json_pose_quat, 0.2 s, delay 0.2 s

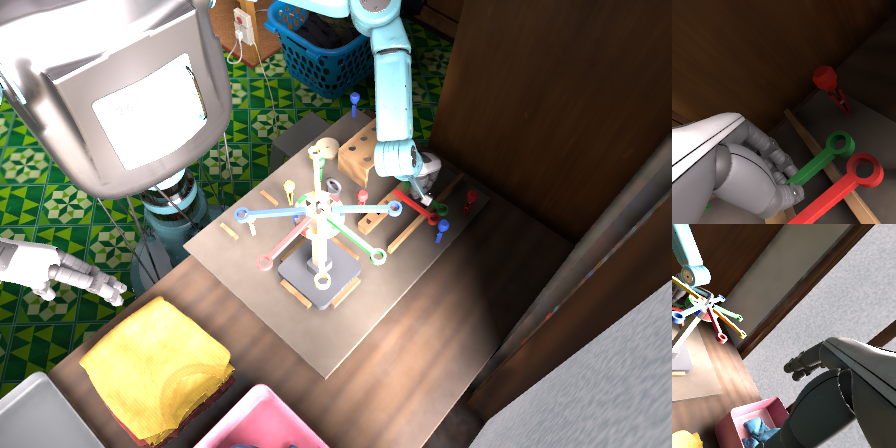R 447 -282 353, 26 22 -94, 72 61 34, 96, tips 15 -12 123, 21 106 124, 4 106 125. L 525 369 46, 0 -1 -100, 8 -100 1, 5, tips 15 -36 124, 21 -56 125, 4 -57 125. Base. Camera 879 -238 991, -37 37 -85, 68 73 2
{"right": {"position": [0.447, -0.282, 0.353], "rotation": [0.074, 0.415, 0.893, 0.156], "gripper": 0.096, "thumb": [0.015, -0.012, 0.123], "index": [0.021, 0.106, 0.124], "middle": [0.004, 0.106, 0.125]}, "left": {"position": [0.525, 0.369, 0.046], "rotation": [0.006, 0.999, 0.041, 0.000], "gripper": 0.005, "thumb": [0.015, -0.036, 0.124], "index": [0.021, -0.056, 0.125], "middle": [0.004, -0.057, 0.125]}, "base": [0.000, 0.000, 0.000]}

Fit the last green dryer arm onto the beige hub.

{"left": {"position": [0.524, 0.366, 0.084], "rotation": [0.006, 1.000, 0.007, 0.000], "gripper": 0.000, "thumb": [0.017, -0.052, 0.119], "index": [0.020, -0.045, 0.121], "middle": [0.004, -0.052, 0.123]}}
